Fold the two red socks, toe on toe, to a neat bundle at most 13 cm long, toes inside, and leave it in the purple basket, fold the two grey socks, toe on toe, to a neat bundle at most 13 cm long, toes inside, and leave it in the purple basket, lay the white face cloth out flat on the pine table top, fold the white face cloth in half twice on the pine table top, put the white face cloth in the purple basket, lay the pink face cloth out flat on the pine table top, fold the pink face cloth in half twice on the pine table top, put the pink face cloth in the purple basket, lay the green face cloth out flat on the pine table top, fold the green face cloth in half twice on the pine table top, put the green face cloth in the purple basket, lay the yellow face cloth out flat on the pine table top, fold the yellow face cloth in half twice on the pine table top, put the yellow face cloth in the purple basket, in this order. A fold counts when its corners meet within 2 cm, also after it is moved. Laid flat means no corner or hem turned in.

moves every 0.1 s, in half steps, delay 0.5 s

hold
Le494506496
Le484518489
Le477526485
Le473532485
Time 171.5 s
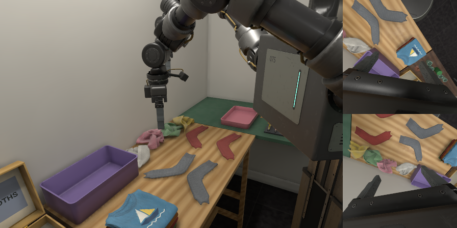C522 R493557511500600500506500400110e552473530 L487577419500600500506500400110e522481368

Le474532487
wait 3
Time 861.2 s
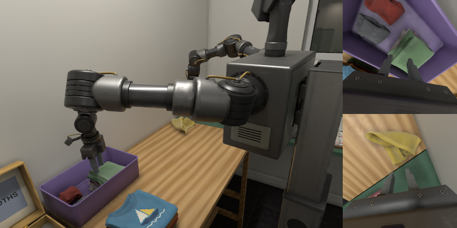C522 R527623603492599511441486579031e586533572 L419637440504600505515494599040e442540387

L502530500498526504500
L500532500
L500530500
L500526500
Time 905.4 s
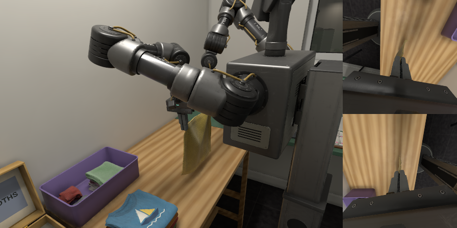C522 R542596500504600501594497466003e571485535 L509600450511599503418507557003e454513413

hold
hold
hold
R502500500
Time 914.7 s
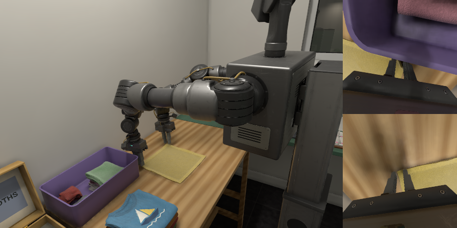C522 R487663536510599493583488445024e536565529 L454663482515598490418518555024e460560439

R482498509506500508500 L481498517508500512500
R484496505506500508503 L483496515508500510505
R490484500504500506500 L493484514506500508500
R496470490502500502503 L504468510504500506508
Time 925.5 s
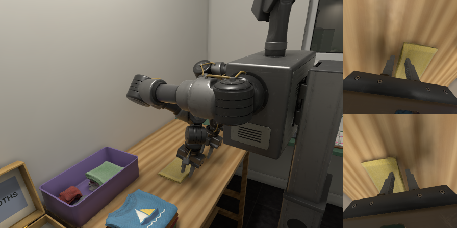C522 R535658491478597509579523443031e540561537 L510658455484597517420477555031e469558450

R521468537500500494505 L504476510490526500500
R530452555500498492500 L507462518486534499500
R536446565502498492504e542434558 L509458520486536499503
R540442569502500494500 L509458524486536499500
R540446567502500494503 L507464526486536499500
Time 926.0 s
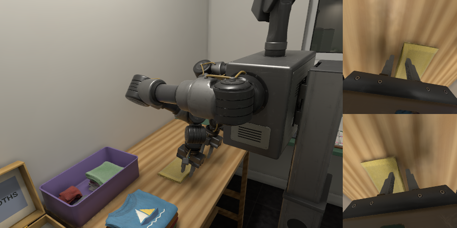C522 R535658491479597508579522443031e540561538 L510658455484597517420478556031e469558450

R536456561500500494500 L509476532488538500500
R534464557498500494503 L513486540492540498500e508480506
R532470555 L514492545494540496500e508486506
R532472553498500496503 L514494549494540494504
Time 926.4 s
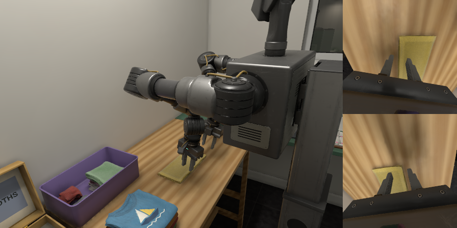C522 R541649502483598509581519444040e547552547 L511651458488599511435483574034e468551450

R532474551498500496500 L516494551494540494500
R532476549498500496503 L516496551494540496505
R530476549498500496500 L516494551494540496500
R530476549498500496503 L516494553494542496500
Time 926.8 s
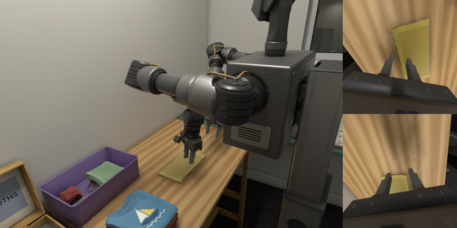C522 R548640514487599509581516444046e560542559 L513646465491599507456490589034e469545451

R530478547498500496500 L516496553494542496500
R528480543498500496500e575480523 L516498551494540496500
R525482539e567482518 L516502549494538498500
R521484535498502498505e560486512 L514508547494538500503
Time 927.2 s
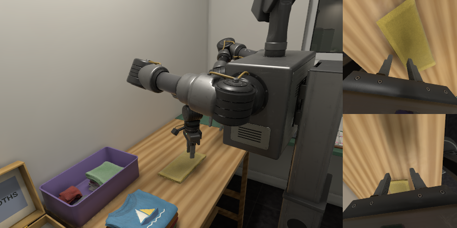C522 R554635524489599507581513443052e576537569 L516645475496600504482495598039e471544452

R521484533498502496500 L514516547496538502500
R521486531498500496503 L514518547496536502504
R519486531498500496500 L514520547496536502500
R519488529498500496503 L514522545496536502500e539528527
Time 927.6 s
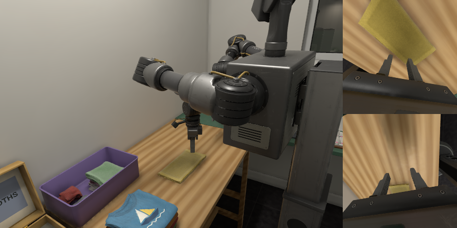C522 R560631533491599506582510443055e592533574 L519645485500600500509500600039e476543456

R517488527498500498500 L513524538496538502500e533540523
R515490525498500498500 L511526532496536502500e531544519
R513492520498500496500 L509530524498524502500
R511492516498500496504 L507534518
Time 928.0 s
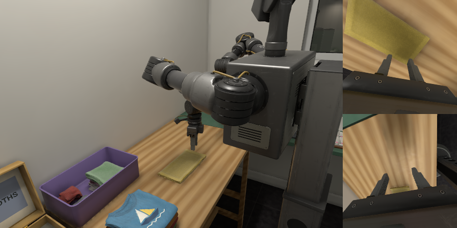C522 R564628540493600504582508443063e603531576 L522648495498600496534504594043e484544463

R509494514 L504536512498500502500e520538507
R508496512 L502538508e514548503
R506496508 L502534504e510544502
R504498504 L502528500
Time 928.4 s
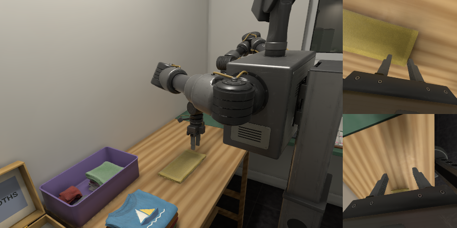C522 R568626545495600503582505443066e612530577 L525653502496600494556507583043e492550467

R502498502 L500524498
R502498502 L500522500
L500520500
R502500502 L500516500
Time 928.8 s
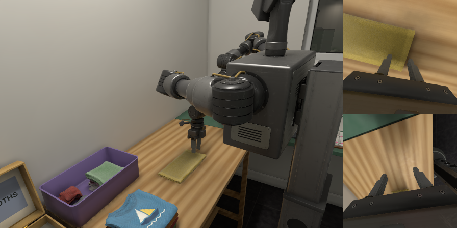C522 R569625548497600502582504443070e617530577 L526660504495600493557509582043e496558469

hold
hold
hold
hold
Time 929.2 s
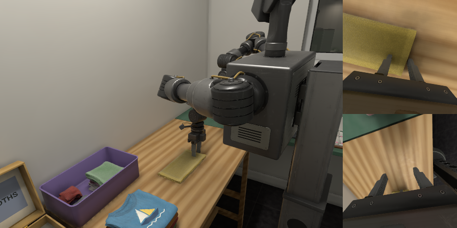C522 R570624548497600502582504443070e618530577 L526665504495600493557509582043e497563469

L498504498500500500496
hold
L496502496
L494502494
L494502492500500498496
L494502492
L494502492500500500496
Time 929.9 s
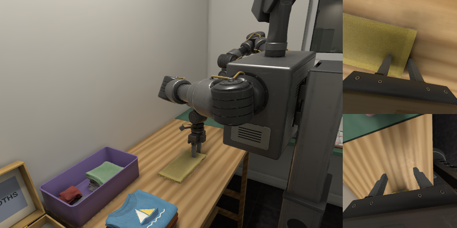C522 R570624549497600502582504443070e618530577 L526666504495600493557509582043e498564469

L494502492
L494502492500500500496
L494502492
L494502492502500500496
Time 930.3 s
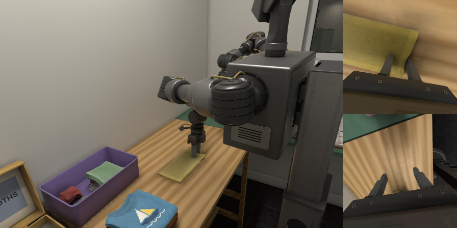C522 R570624549497600502582504443070e618530577 L525666504495600492557509582035e497564469

L494502492
L496504494500500500496e490510492
L496504494
L498504496500500498496
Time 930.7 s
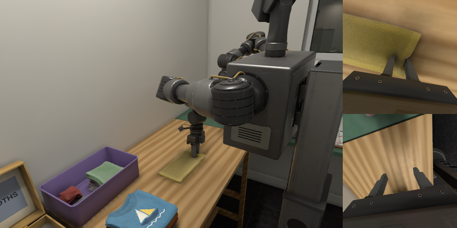C522 R570624549497600502582504443070e618530577 L524666502495600492557509582027e495564468

hold
L500502500500500500496
hold
L500504500500500500497
